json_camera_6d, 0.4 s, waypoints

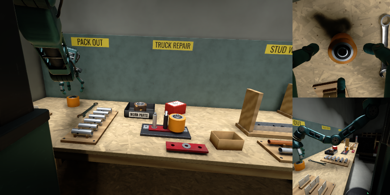R -480 -46 912, -4 96 28, 67 23 -71, 95, tips 0 -56 152, 48 28 152, -48 28 152. Base. Camera 335, 4 -96 -28
{"arm": {"position": [-0.480, -0.046, 0.912], "rotation": [0.744, -0.161, 0.648, 0.667, 0.231, -0.708], "gripper": 0.095, "thumb": [0.000, -0.056, 0.152], "index": [0.048, 0.028, 0.152], "middle": [-0.048, 0.028, 0.152]}, "base": [0.000, 0.000, 0.000]}

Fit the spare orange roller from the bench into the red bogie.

{"arm": {"position": [-0.479, 0.006, 0.925], "rotation": [0.749, -0.151, 0.645, 0.661, 0.237, -0.712], "gripper": 0.095, "thumb": [0.000, -0.056, 0.152], "index": [0.049, 0.028, 0.152], "middle": [-0.048, 0.028, 0.152]}, "base": [0.000, 0.000, 0.000]}
